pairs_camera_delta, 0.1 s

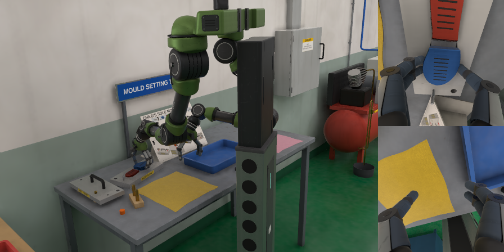R 5 154 1881, 5 95 30, 86 -19 46, 91, tips 0 -55 145, 12 53 146, -12 54 146. L -262 212 1992, 5 95 29, -85 -11 51, 61, tips 0 39 145, 12 -38 146, -12 -40 147. Base. Camera 833, -5 -95 -30

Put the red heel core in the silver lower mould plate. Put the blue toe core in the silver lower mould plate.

R: position x=+0 y=+0 z=+0 grip=+1 thumb thumb_x=+0 thumb_y=+0 thumb_z=+0 index index_x=+0 index_y=+1 index_z=+0 middle middle_x=+0 middle_y=+0 middle_z=+0 | L: position x=+0 y=+5 z=+2 rotation rx=+0.1 ry=+0.0 rz=+0.0 grip=-15 thumb thumb_x=+0 thumb_y=-17 thumb_z=-3 index index_x=+0 index_y=+14 index_z=-2 middle middle_x=+0 middle_y=+15 middle_z=-2 | base forward=+0 left=+0 turn_left=+0.0
